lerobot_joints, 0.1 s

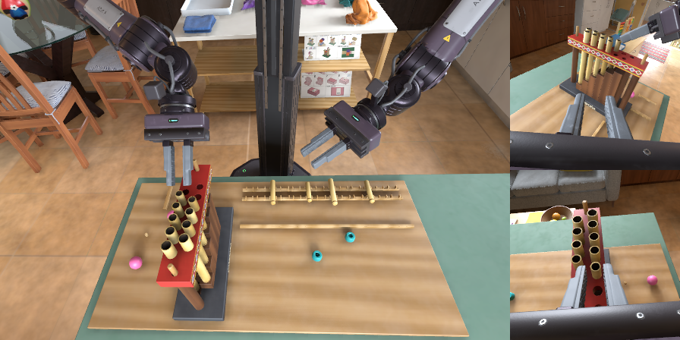R joints 58 27 -81 96 -25 -52 -87, 595 40 270, 71 27 -65, 35 -94 0, 20. L joints 61 88 -118 115 26 14 -114, 450 259 263, 72 -61 -33, -62 -78 9, 25. Torso joints 909. Base. Camera 831 310 662, -59 -28 -76, -37 93 -5
{"right_j1.pos": 57.9, "right_j2.pos": 26.8, "right_j3.pos": -81.3, "right_j4.pos": 95.9, "right_j5.pos": -25.0, "right_j6.pos": -51.7, "right_j7.pos": -87.3, "right_grip.pos": 19, "left_j1.pos": 61.3, "left_j2.pos": 88.1, "left_j3.pos": -117.7, "left_j4.pos": 114.8, "left_j5.pos": 25.9, "left_j6.pos": 13.9, "left_j7.pos": -113.9, "left_grip.pos": 23, "t1.pos": 909.3, "forward.pos": 0.0, "left.pos": 0.0, "turn_left.pos": 0.0}

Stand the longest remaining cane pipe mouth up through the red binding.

{"right_j1.pos": 58.2, "right_j2.pos": 38.5, "right_j3.pos": -81.8, "right_j4.pos": 106.2, "right_j5.pos": -19.0, "right_j6.pos": -42.2, "right_j7.pos": -93.7, "right_grip.pos": 19, "left_j1.pos": 57.0, "left_j2.pos": 91.7, "left_j3.pos": -120.9, "left_j4.pos": 124.2, "left_j5.pos": 26.8, "left_j6.pos": -5.9, "left_j7.pos": -112.2, "left_grip.pos": 23, "t1.pos": 910.1, "forward.pos": -0.1, "left.pos": -0.1, "turn_left.pos": 0.0}
